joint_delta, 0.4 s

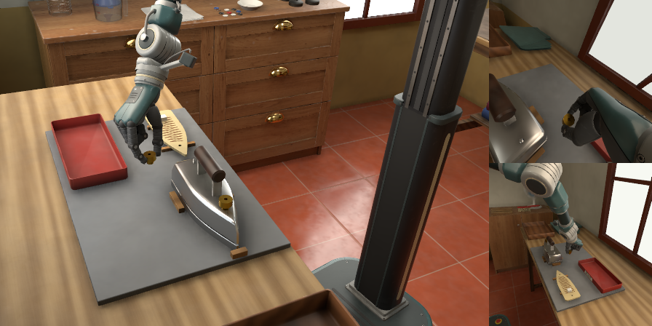R joints 74 45 -127 78 19 -1 97, 560 -187 94, -8 30 -95, 97 25 0, 10, tips 15 30 124, 15 65 125, 7 45 63, -10 43 56, -22 42 51. Torso joints 901. Base. Camera 946 622 669, -51 -66 -55, -81 59 5

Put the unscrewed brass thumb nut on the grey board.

R414475565423486520477490t501513496i502487496r500500500l501500501 B500500500
